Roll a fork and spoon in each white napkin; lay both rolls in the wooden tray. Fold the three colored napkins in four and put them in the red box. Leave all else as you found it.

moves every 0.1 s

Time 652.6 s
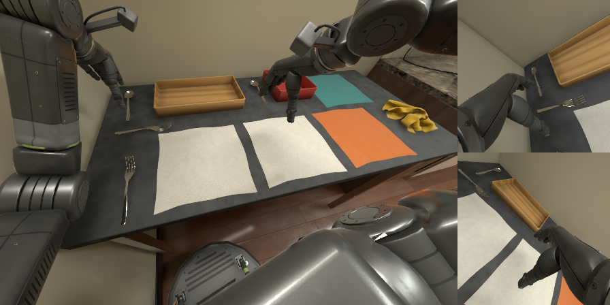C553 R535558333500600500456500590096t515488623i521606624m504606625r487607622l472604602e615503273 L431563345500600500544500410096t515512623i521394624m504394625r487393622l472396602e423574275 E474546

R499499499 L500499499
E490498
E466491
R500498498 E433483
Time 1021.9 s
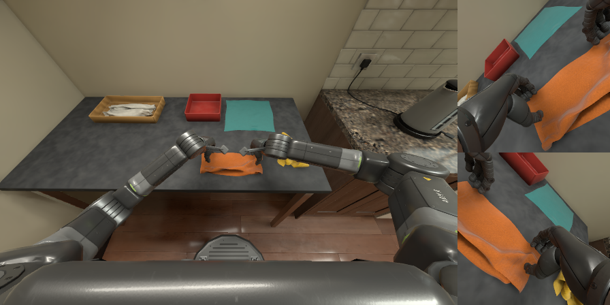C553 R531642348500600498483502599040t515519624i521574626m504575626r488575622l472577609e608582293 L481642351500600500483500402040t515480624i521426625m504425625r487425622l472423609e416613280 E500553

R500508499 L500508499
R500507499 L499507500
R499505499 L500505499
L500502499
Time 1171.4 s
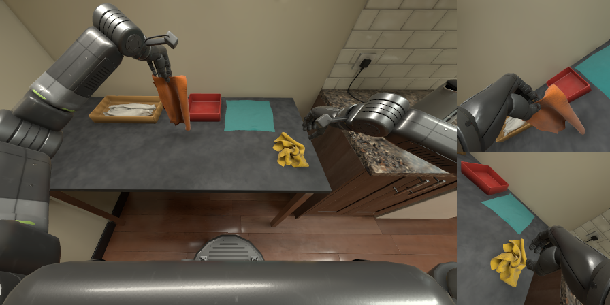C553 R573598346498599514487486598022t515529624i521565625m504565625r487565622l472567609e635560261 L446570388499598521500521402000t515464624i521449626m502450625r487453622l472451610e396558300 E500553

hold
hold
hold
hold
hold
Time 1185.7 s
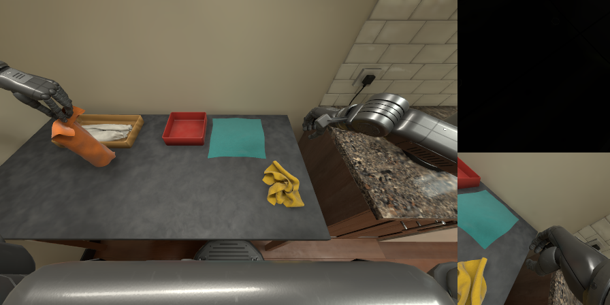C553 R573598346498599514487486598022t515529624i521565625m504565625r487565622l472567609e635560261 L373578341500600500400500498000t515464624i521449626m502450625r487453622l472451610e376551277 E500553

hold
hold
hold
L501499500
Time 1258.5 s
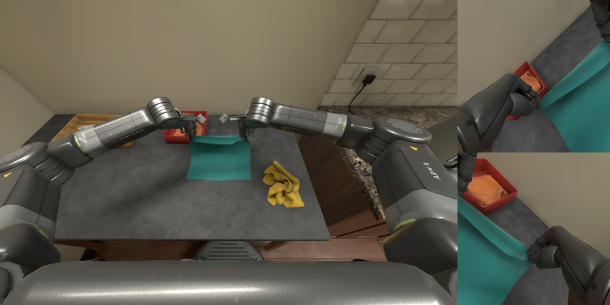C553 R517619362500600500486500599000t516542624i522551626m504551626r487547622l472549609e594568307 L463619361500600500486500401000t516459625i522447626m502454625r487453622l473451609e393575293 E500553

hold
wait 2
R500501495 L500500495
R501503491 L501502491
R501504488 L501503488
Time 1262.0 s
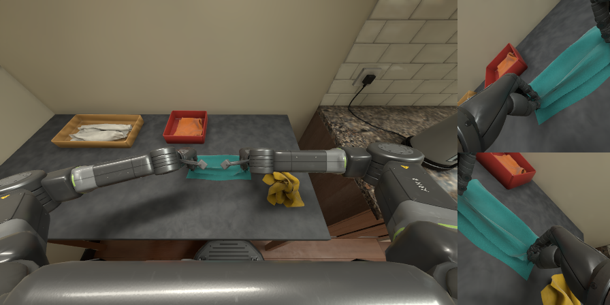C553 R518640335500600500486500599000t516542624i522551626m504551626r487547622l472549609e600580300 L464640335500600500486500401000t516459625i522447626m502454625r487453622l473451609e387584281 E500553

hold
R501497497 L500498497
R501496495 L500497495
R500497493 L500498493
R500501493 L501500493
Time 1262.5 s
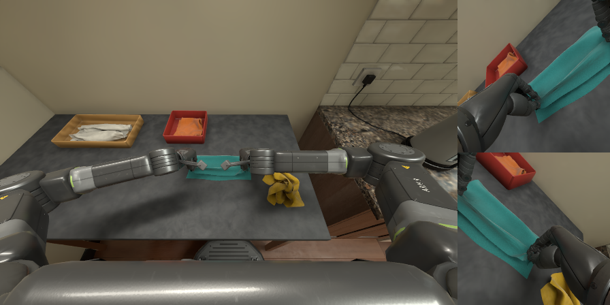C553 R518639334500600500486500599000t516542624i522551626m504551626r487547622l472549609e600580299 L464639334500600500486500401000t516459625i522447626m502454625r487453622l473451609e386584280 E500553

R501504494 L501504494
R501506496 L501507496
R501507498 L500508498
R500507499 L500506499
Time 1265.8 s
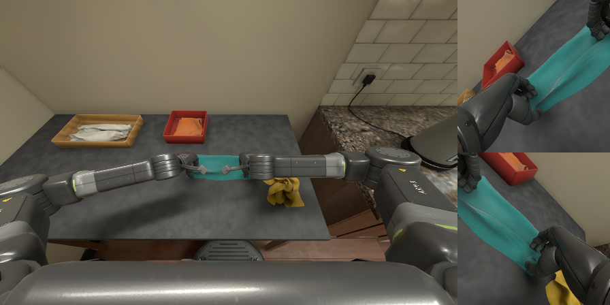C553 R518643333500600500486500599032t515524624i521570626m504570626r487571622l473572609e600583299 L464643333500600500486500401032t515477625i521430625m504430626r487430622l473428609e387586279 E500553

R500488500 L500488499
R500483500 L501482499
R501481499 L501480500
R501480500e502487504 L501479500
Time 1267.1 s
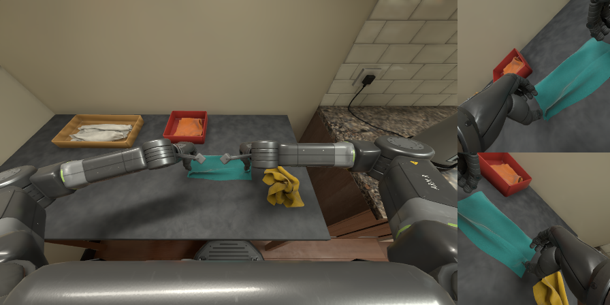C553 R518630334500600500486500599032t515524624i521570626m504570626r487571622l473573609e601576301 L464630334500600500486500401032t515477625i521430625m504430626r487430622l473428609e386581281 E500553

R512490498 L505497500500508500500t500506500i500494500m500494500r500494500
R516487497 L506496501500511500500l500495500
R516487497 L507496501500511500500
R517486497 L507496502500512500500
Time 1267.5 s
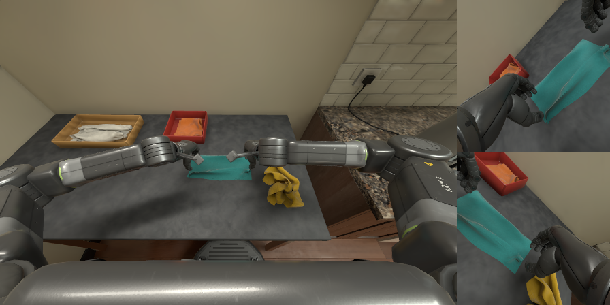C553 R523626333500600500486500599032t515524624i521570626m504570626r487571622l473573609e605573298 L466629334500600500474500403043t515482625i521424625m504424626r487424622l473422609e385580282 E500553

R517486497 L508496501500513500500e498492503
R518486497 L508496501500513500500
R519485497 L508496502501514500500
R521485496 L509497502501515500500
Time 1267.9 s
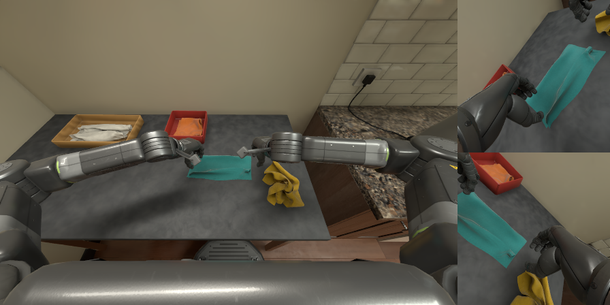C553 R530620332500600500486500599032t515524624i521570626m504570626r487571622l473573609e612569294 L469628335500600500457500410043t515482625i521424625m504424626r487424622l473421609e385577283 E500553

R522485496e519485485 L510497502500516500500
R523486496 L511498502500517499500
R523487497 L511498502500518499500
R524488497 L512499502500519500500
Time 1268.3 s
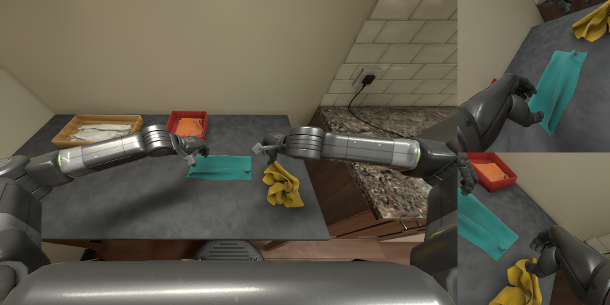C553 R537616332500600500486500599032t515524624i521570626m504570626r487571622l473573609e620565288 L472627336500600500440500420043t515482625i521424625m504424626r487424622l473421609e386576285 E500553

R524488496 L513499502500519500500
R524489496 L515499502500519500500
R522490496 L516500502500519499500
R521490496 L518501502500520499500
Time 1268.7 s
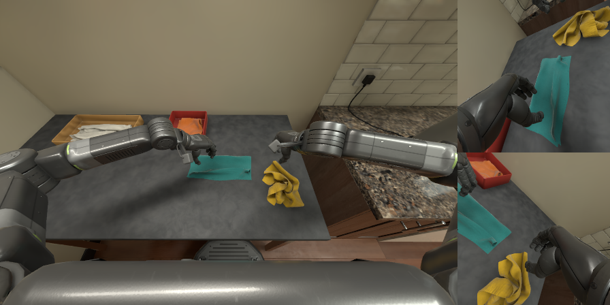C553 R548611330500600500486500599032t515524624i521570626m504570626r487571622l473573609e626561279 L479628338500600499419500441043t515482625i521424625m504424626r487424622l473421609e389574289 E500553

R521490497 L518502502501519500500
R520491497 L518503502501519500500
R520492497 L517504502500518500500
R519493496 L515504502500517499500e515500513
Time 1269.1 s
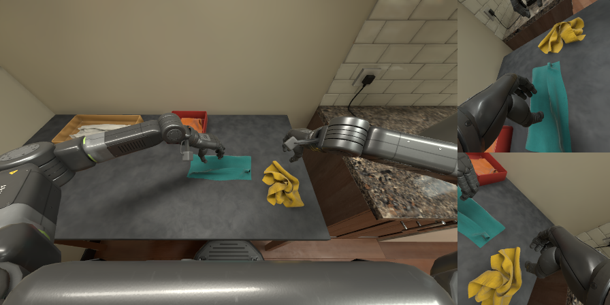C553 R556608329500600500486500599032t515524624i521570626m504570626r487571622l473573609e631558271 L486629339500600500407500464043t515482625i521424625m504424626r487424622l473421609e395575294 E500553

R519494496 L513505501500517499500
R519495496 L510505500501516500500
R518496496 L508505500501515500500
R519497496 L505505500500514500500
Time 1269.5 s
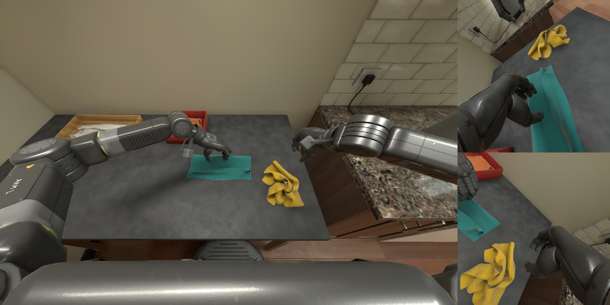C553 R564606328500600500486500599032t515524624i521570626m504570626r487571622l473573609e635556262 L490631339500600500401501485043t515482625i521424625m504424626r487424622l473421609e400576298 E500553

R518497496 L503506500500513500500
R519498496 L501508499500510500500
R520498496 L500510499500506500500
R522499496 L499514499500503500500
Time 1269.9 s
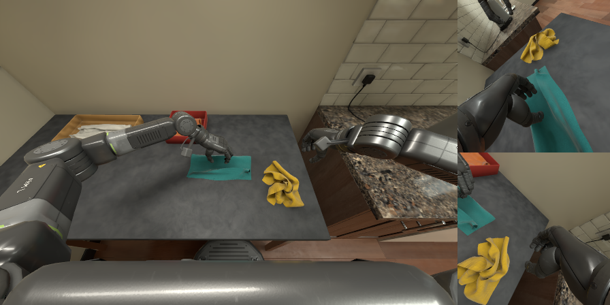C553 R571606327500600500486500599032t515524624i521570626m504570626r487571622l473573609e637555254 L491635340500600500400500499043t515482625i521424625m504424626r487424622l473421609e403578300 E500553

R521499496 L499516499
R514499497 L499512499
R505499498
hold
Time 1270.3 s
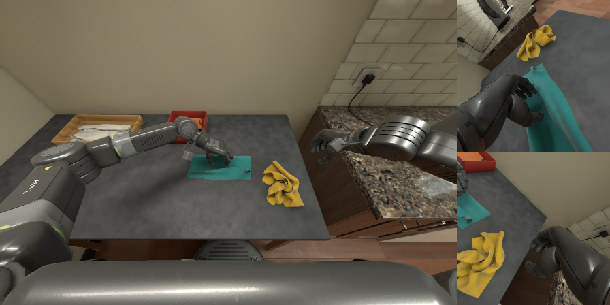C553 R577606326500600500486500599032t515524624i521570626m504570626r487571622l473573609e638553248 L491639340500600500400500500043t515482625i521424625m504424626r487424622l473421609e404580299 E500553

hold
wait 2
R497499499 L498499500
hold
hold
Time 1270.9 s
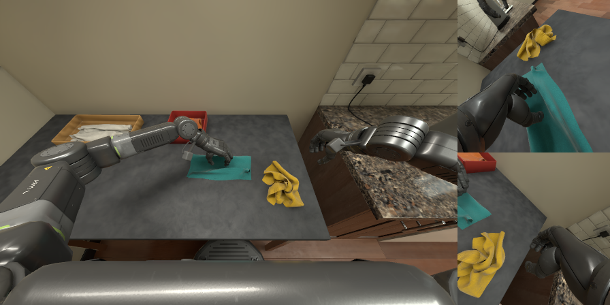C553 R577606326500600500486500599032t515524624i521570626m504570626r487571622l473573609e638554248 L491639340500600500400500500043t515482625i521424625m504424626r487424622l473421609e404580299 E500553

hold
L499502500
L500505501
L500508501
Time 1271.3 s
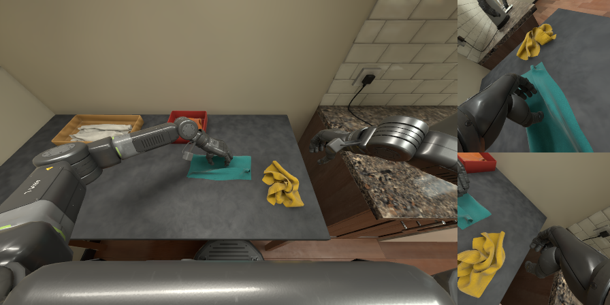C553 R577606326500600500486500599032t515524624i521570626m504570626r487571622l473573609e638554248 L491641340500600500400500500043t515482625i521424625m504424626r487424622l473421609e404581299 E500553

L500508501
L499508501
L499506502
L499504501
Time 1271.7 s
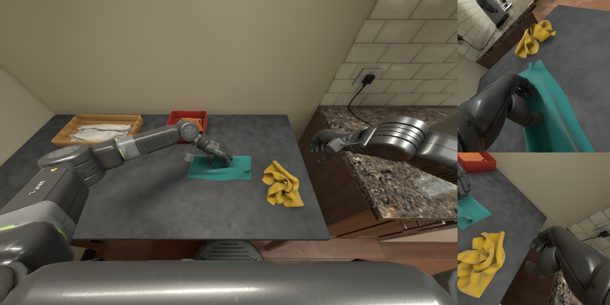C553 R577606326500600500486500599032t515524624i521570626m504570626r487571622l473573609e638554248 L491644341500600499400500500043t515482625i521424625m504424626r487424622l473421609e405583299 E500553

hold
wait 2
L499500499
L499501499
L499503500
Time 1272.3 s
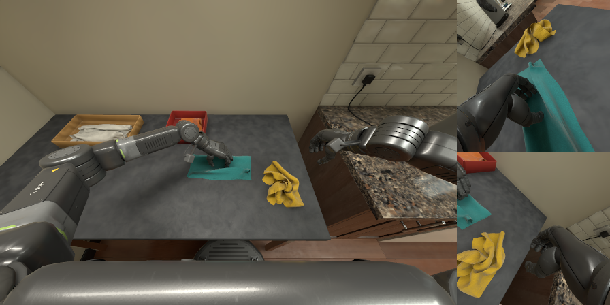C553 R577606326500600500486500599032t515524624i521570626m504570626r487571622l473573609e638554248 L491645341500600500400500500043t515482625i521424625m504424626r487424622l473421609e405583299 E500553

L499503500
L499503499
L499503499
L499504499m500499500
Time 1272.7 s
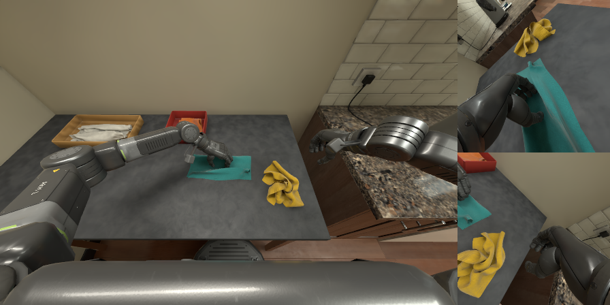C553 R577606326500600500486500599032t515524624i521570626m504570626r487571622l473573609e638554248 L491645341501600500400501500044t515483624i521424625m504425625r487424622l473421609e406584299 E500553

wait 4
Lt501499500
Li500499500
L499503499500500501500m499498500
hold
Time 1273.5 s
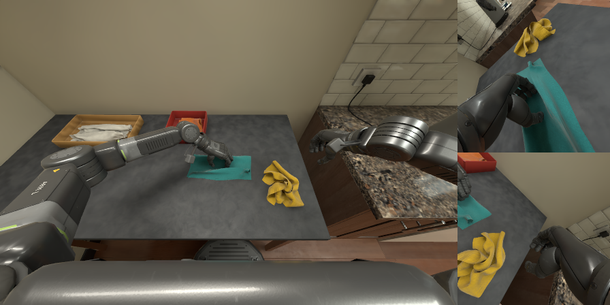C553 R577606326500600500486500599032t515524624i521570626m504570626r487571622l473573609e638554248 L491645341500600500400500500044t515483624i521424625m504424625r487424622l473421609e406583299 E500553

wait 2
Lm500499501
hold
Li500498501
Lt501499500m501499501
hold
Lt500499500i501498500
L498503499500500500500
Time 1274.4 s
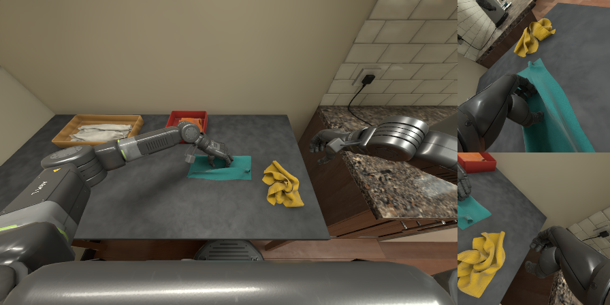C553 R577606326500600500486500599032t515524624i521570626m504570626r487571622l473573609e638554248 L492645341500600500400500500043t516482624i521424625m504424625r487424622l473421609e406583299 E500553

hold
L498504499i500498500
hold
Lt499500500
L498503499
Lm499499500
Li499499500
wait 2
Lt500495500i500504500m500504500r500506500l500504500
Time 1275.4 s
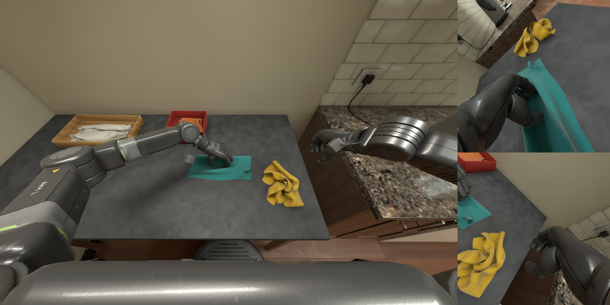C553 R577606326500600500486500599032t515524624i521570626m504570626r487571622l473573609e638554248 L491645341500600500400500500044t515482624i521423625m504423625r487424622l473421609e406584299 E500553

Li500505500m500505500
Lr500506500l500504500
Lt500496500i500505500m500505500r500506500l500504500
L499504499t500496500i500505500m500505500r500506500l500504500
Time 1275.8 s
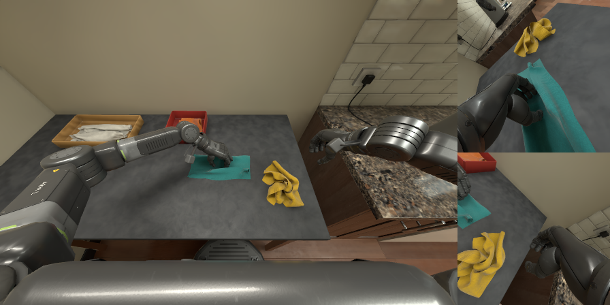C553 R577606326500600500486500599032t515524624i521570626m504570626r487571622l473573609e638554248 L491645341500600500400500500036t515479624i521428625m504429625r487431622l472427609e406584299 E500553

Lt500496500i500505500m500505500r500506500l500504500
Lt500495500i500505500m500505500r500506500l500505500
L498503499t500494500i500505500m500505500r500506500l500505500
Lt500493500i500506500m500505500r500506500l500506500
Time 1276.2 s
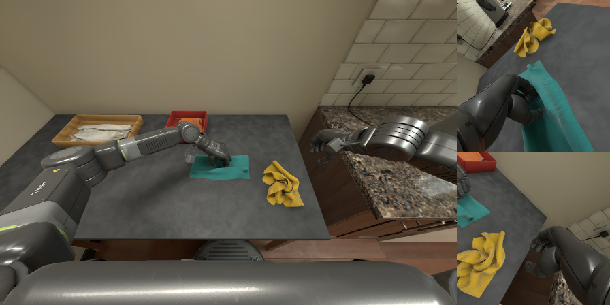C553 R577606326500600500486500599032t515524624i521570626m504570626r487571622l473573609e638554248 L492645341500600500400500500027t514476625i521433626m504435625r487439622l472433609e406584299 E500553

Lt501493500i500506500m500505500r500506500l500506500
Lt501493500i500506500m500505500r500506500l500506500
Lt501493500i500507500m500505500r500506499l500506500
Lt500492499i500507499m500505500r500506499l500506500
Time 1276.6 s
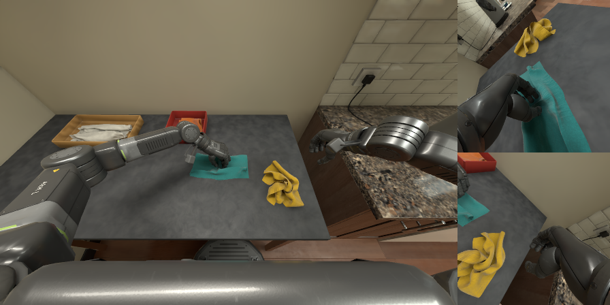C553 R577606326500600500486500599032t515524624i521570626m504570626r487571622l473573609e638554248 L492645341500600500400500500015t515470625i521438626m504441625r487447622l472440610e406583299 E500553

Lt500492499i500508499m500505500r500506500l500506500
Lt500492499i500507499m500505500l501506500
Li500506500m500505500l501506500
Lt500494500i500506500m500506500l500505499
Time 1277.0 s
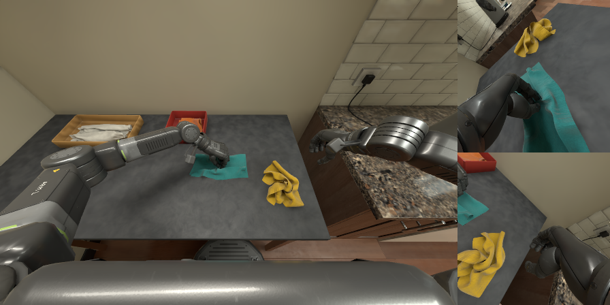C553 R577606326500600500486500599032t515524624i521570626m504570626r487571622l473573609e638554248 L492645341500600500400500500002t515463625i521445626m504447625r487452622l472447610e406584299 E500553

Lt500494500i500506499m500506500
L497504500t500493499i500506498l500501500
Lt501489497i500507498m501503499
Lt502476490i499514494m501507496
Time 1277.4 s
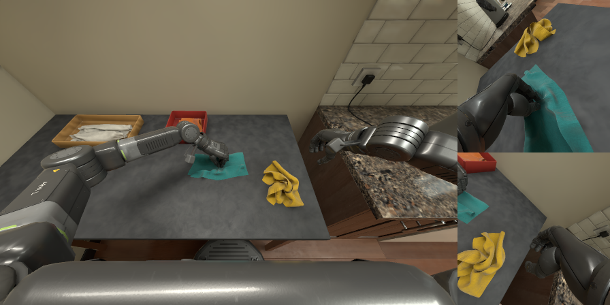C553 R577606326500600500486500599032t515524624i521570626m504570626r487571622l473573609e638554248 L492645341501600500400501500000t515461626i521448626m503451626r487453622l472451609e406584299 E500553

L498504499t504465482i498521491m501510494
Lt505462480i497522490m501511494
L498503499
hold
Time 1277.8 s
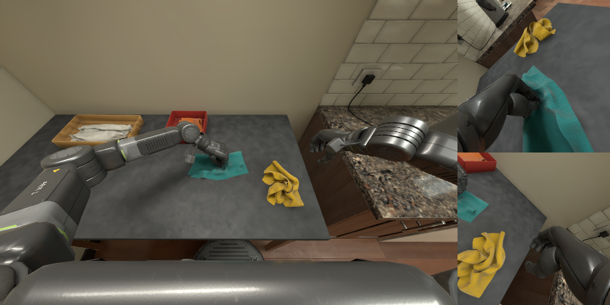C553 R577606326500600500486500599032t515524624i521570626m504570626r487571622l473573609e638554248 L492645341500600500400500500000t514459625i521448626m502452625r487453622l472451609e406584299 E500553

hold
hold
hold
hold
L498504499
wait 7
Lt505464481
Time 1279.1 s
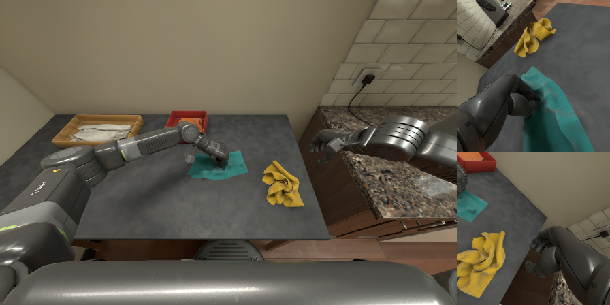C553 R577606326500600500486500599032t515524624i521570626m504570626r487571622l473573609e638554248 L491645341500600500400500500000t514458625i521448626m502452625r487453622l472451609e406584299 E500553

hold
hold
Li497523489
hold
hold
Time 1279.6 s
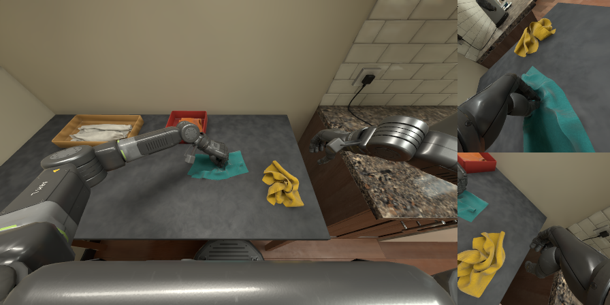C553 R577606326500600500486500599032t515524624i521570626m504570626r487571622l473573609e638554248 L491645341500600501400500500000t515458625i522448626m502452625r487453622l472451609e406584299 E500553

hold
L499499500500500500500
L499497500
L498494499499500500500
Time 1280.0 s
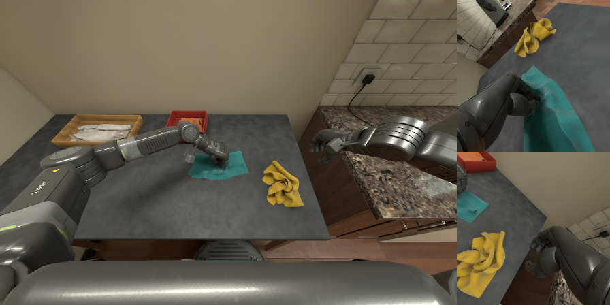C553 R577606326500600500486500599032t515524624i521570626m504570626r487571622l473573609e638554248 L492645341500600500400500500000t515458625i522448626m502452626r487453622l472451609e406583299 E500553

L498490499
L499486499
L499483499
L499481500
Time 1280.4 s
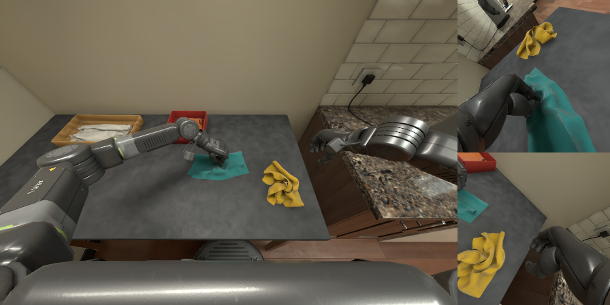C553 R577606326500600500486500599032t515524624i521570626m504570626r487571622l473573609e638554248 L491640341500600499400500500000t515458625i522448626m502452626r487453622l472451609e405582299 E500553

L498481500
L498483499
L498485498
L499487499
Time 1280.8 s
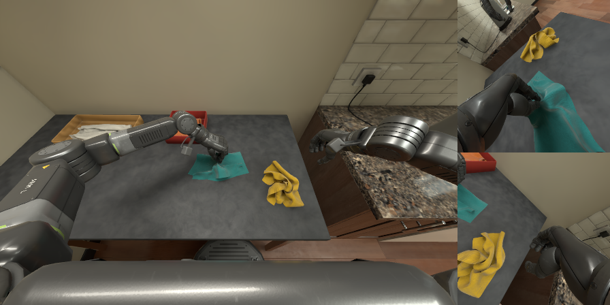C553 R577606326500600500486500599032t515524624i521570626m504570626r487571622l473573609e638554248 L491635341500600500400500500000t515458625i522448626m502452626r487453622l472451609e404579300 E500553

L499492499
hold
hold
hold
L499504500
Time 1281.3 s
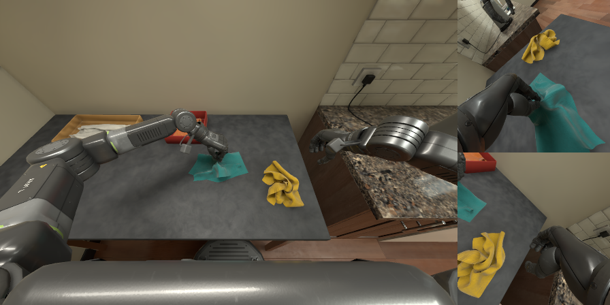C553 R577606326500600500486500599032t515524624i521570626m504570626r487571622l473573609e638554248 L491632341500600499400500500000t515458625i522448626m502452626r487453622l472451609e403578300 E500553

L500509500
L500514500
L500516500
L499517501
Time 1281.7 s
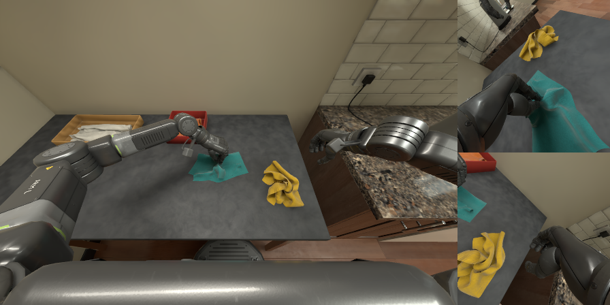C553 R577606326500600500486500599032t515524624i521570626m504570626r487571622l473573609e638554248 L491638341500600499400500500000t515458625i522448626m502452626r487453622l472451609e405581300 E500553

L499517501
L499515501e503504500
L499513501
hold
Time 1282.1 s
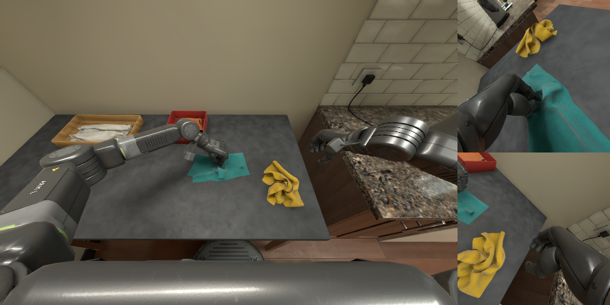C553 R577606326500600500486500599032t515524624i521570626m504570626r487571622l473573609e638554248 L491644342500600499400500500000t515458625i522448626m502452626r487453622l472451609e406583300 E500553

L499502499
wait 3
Lt504469484i497519491m503507495r500497500l499498500
Lt502491495i498502498m502494499r499489501l498489501
Lt500517500i499482500m501477500r498474501l498477501
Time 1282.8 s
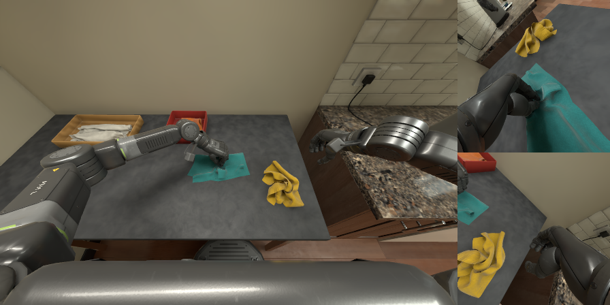C553 R577606326500600500486500599032t515524624i521570626m504570626r487571622l473573609e638554248 L491644342500600499400500500000t515457624i522446627m503449625r487449622l471447610e406583299 E500553

Lt500528501i499479500m501473501r499472501l500476500
Lt500529501i500481499m501480500r501482499
Lt500515500i500489499l501490499
Lt500504499m500498499l502495499
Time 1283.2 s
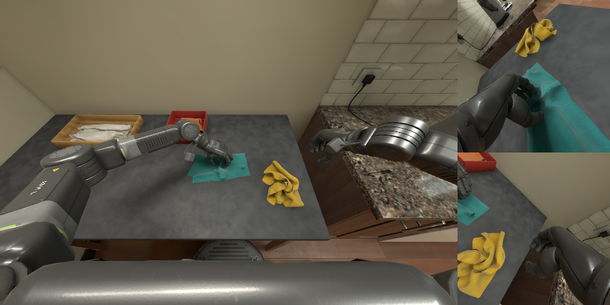C553 R577606326500600500486500599032t515524624i521570626m504570626r487571622l473573609e638554248 L491644342500600499400500500046t515484624i521424625m504423625r487423622l471423610e406583299 E500553

hold
Lt500499500
hold
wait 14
L499494500
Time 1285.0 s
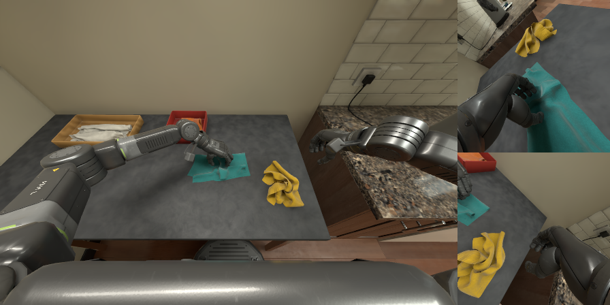C553 R577606326500600500486500599032t515524624i521570626m504570626r487571622l473573609e638554248 L491644342500600499400500500047t515484624i521422625m504422625r487422622l473420609e406583299 E500553

L499488500
L499484500
L499485500
L499490500
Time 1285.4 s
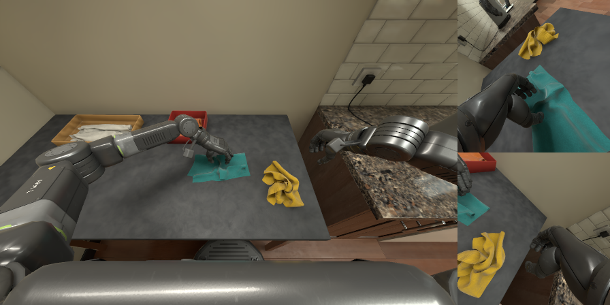C553 R577606326500600500486500599032t515524624i521570626m504570626r487571622l473573609e638554248 L491639342500600500400500500047t515484624i521422625m504422625r487422622l473420609e405581300 E500553

hold
L499499499
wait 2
L499503499
L499507499
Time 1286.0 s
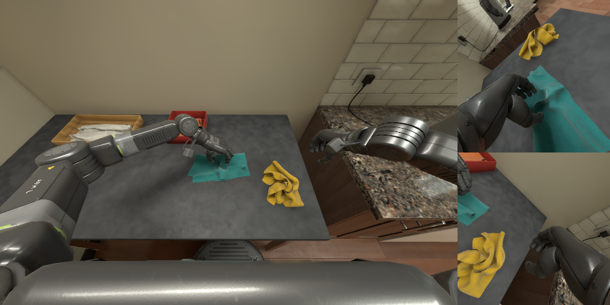C553 R577606326500600500486500599032t515524624i521570626m504570626r487571622l473573609e638554248 L491639342500600499400500500047t515484624i521422625m504422625r487422622l473420609e405581300 E500553

L498510499
L498509499
L498509499
L499508499
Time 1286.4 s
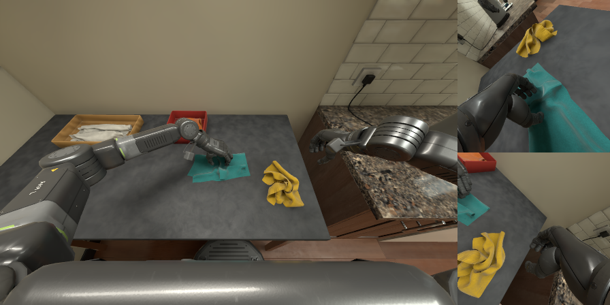C553 R577606326500600500486500599032t515524624i521570626m504570626r487571622l473573609e638554248 L491643342500600499400500500047t515484624i521422625m504422625r487422622l473420609e406583299 E500553

L499505499
L499502499
hold
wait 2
L499500499
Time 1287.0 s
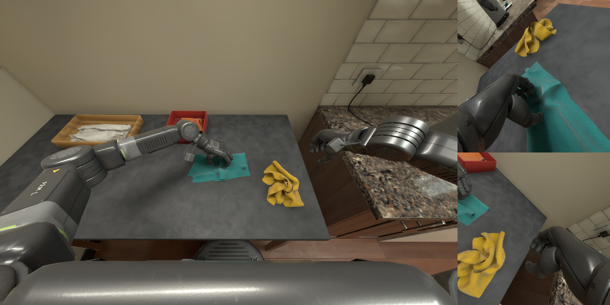C553 R577606326500600500486500599032t515524624i521570626m504570626r487571622l473573609e638554248 L491644342500600499400500500047t515484624i521422625m504422625r487422622l473420609e406584299 E500553

L499501499
L499503499
L499504499
L499504499
